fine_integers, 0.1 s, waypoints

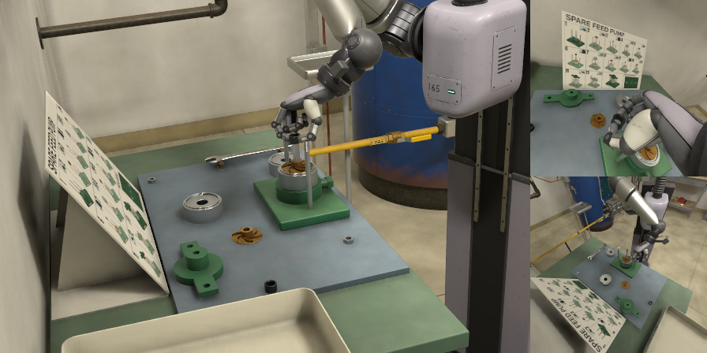R 498 -25 192, 43 20 -88, 42 -91 -1, 8, tips 15 25 90, 15 52 92, 5 38 53, -8 36 47. Base. Camera 1228 890 658, -53 -74 -41, -79 61 -8
49810,-2493,19178,-28797,-6249,-7194,764,1475,2459,9042,1478,5215,9180,537,3751,5262,-837,3579,4702,0,0,0

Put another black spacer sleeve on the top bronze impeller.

44277,-9591,21178,-29183,-5293,-7298,0,1477,3195,8744,1612,4473,8821,538,3753,5252,-835,3582,4694,29,41,5
